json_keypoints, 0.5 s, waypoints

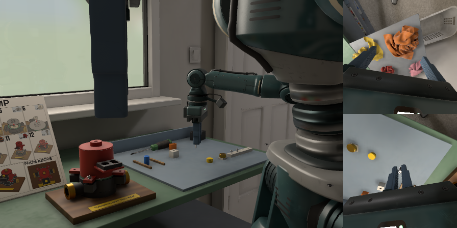R 113 -520 112, 0 -1 -100, 40 92 -1, 10. L 345 282 365, 0 0 -100, 0 100 0, 110. Base. Camera 333 563 393, -12 -98 -17, -99 12 0
{"right": {"points": [113.1, -518.5, 232.0, 107.3, -533.3, 112.1, 119.2, -505.8, 111.9]}, "left": {"points": [345.1, 282.4, 484.6, 345.1, 347.4, 364.6, 345.2, 217.4, 364.6]}, "base": [0.0, 0.0, 0.000]}

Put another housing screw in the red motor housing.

{"right": {"points": [267.2, -404.5, 241.4, 266.7, -418.2, 121.4, 267.3, -390.5, 121.5]}, "left": {"points": [345.2, 282.3, 484.8, 345.2, 347.3, 364.8, 345.3, 217.3, 364.8]}, "base": [-0.1, -0.2, 0.000]}
